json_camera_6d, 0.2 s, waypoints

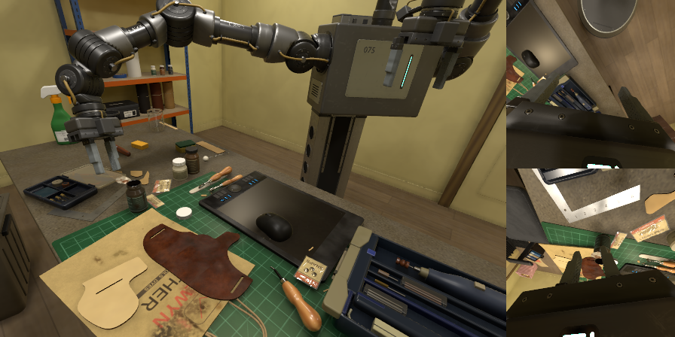R -361 -3 602, 23 97 13, 34 -20 92, 35. L 359 -193 539, -5 88 48, 100 1 10, 110. Camera 1167, 5 -88 -47
{"right": {"position": [-0.361, -0.003, 0.602], "rotation": [-0.912, 0.167, 0.375, 0.340, -0.202, 0.918], "gripper": 0.035}, "left": {"position": [0.359, -0.193, 0.539], "rotation": [-0.079, -0.478, 0.875, 0.995, 0.009, 0.095], "gripper": 0.110}}

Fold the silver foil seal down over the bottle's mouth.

{"right": {"position": [-0.359, 0.025, 0.616], "rotation": [-0.912, 0.166, 0.376, 0.342, -0.200, 0.918], "gripper": 0.001}, "left": {"position": [0.359, -0.193, 0.539], "rotation": [-0.079, -0.478, 0.875, 0.995, 0.010, 0.095], "gripper": 0.110}}
